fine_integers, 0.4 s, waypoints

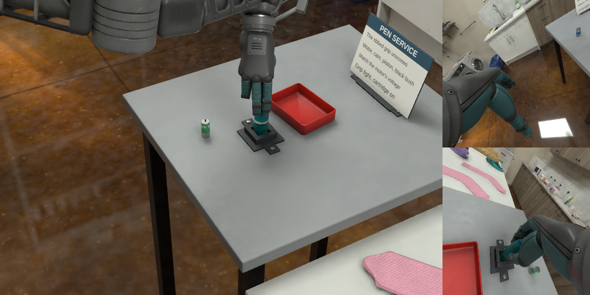R 442 -588 81, -3 -3 -100, -77 -64 4, 21, tips 16 28 124, 24 65 126, 7 64 125, -10 40 61. L 382 -77 137, 0 0 -100, -100 0 0, 96, tips 15 12 123, 21 -106 124, 4 -106 125, -13 -107 122. Camera -370 -1308 916, 53 54 -66, 71 -70 -1
44207,-58773,8109,28102,-13168,-316,2145,1558,2808,12401,2370,6471,12576,669,6437,12535,-981,4036,6052,38153,-7732,13720,22217,-22209,-1,9600,1504,1196,12309,2111,-10564,12424,396,-10617,12530,-1255,-10689,12155

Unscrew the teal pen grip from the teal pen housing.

44024,-58790,8001,30991,627,4,685,1621,3795,12158,2278,5878,12435,650,5874,12337,-981,4087,5795,38144,-7736,13773,22173,-22257,-3,9600,1504,1196,12309,2111,-10564,12424,396,-10617,12530,-1255,-10689,12155
